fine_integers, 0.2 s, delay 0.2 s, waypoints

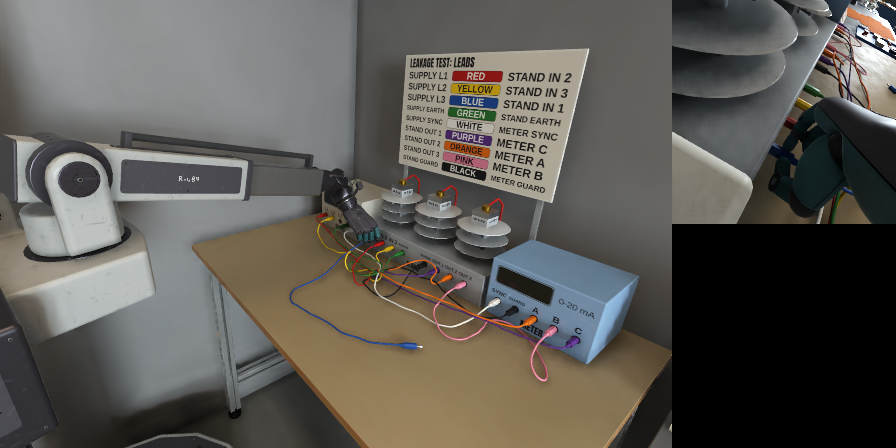R 806 -92 36, 29 3 -96, -16 -98 -8, 0, tips 17 36 104, 19 59 103, 7 33 70, -8 28 64, -18 31 56. Base. Camera -103 -744 557, 69 61 -38, 66 -75 1
80602,-9221,3554,-30444,2614,-4469,0,1704,3645,10435,1945,5892,10276,704,3279,7006,-827,2842,6396,-1789,3117,5574,0,0,0

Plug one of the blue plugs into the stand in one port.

78720,-9160,6106,-30431,2478,-4402,237,1715,3068,10504,1845,6334,10384,703,3288,7194,-796,2842,6485,-1699,3069,5762,21,12,0
